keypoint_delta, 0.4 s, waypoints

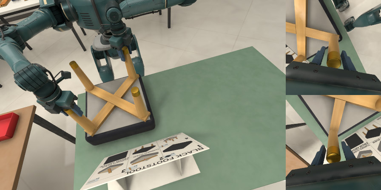R -345 460 263, 1 100 -1, 99 -1 -11, 49. L -151 460 574, 0 100 0, 52 0 86, 49. Base. Camera 752, -12 81 57, 99 14 0

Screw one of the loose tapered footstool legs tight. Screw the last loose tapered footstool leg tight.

R501500500506500460492501540 L500500500461500510539500490
